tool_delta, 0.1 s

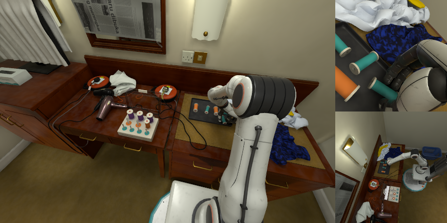R 407 719 566, 0 100 -1, 100 0 3, 30, tips 21 41 177, 34 92 178, 9 92 178, -15 57 94, -30 55 85. Base. Head 13 48. Camera 747, 0 74 67, 100 0 0

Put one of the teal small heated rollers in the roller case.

R500500503500500500501t500500500i500500500m500500500r500500500l501500500 B500500500
